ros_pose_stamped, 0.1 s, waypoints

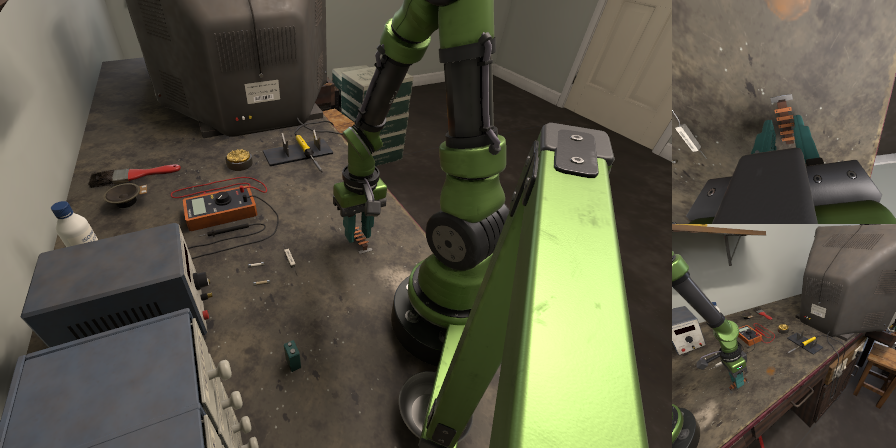R 207 -136 26, 0 0 -100, -70 -71 0, 28. Camera 14 423 555, 30 -70 -65, -92 -40 0
pose: {position: {x: 0.2071, y: -0.1365, z: 0.0260}, orientation: {x: 0.925, y: -0.380, z: 0.001, w: 0.001}}
gripper: {position: 0.0284}

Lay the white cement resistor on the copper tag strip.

pose: {position: {x: 0.2128, y: -0.1312, z: 0.0415}, orientation: {x: 0.924, y: -0.383, z: 0.001, w: 0.000}}
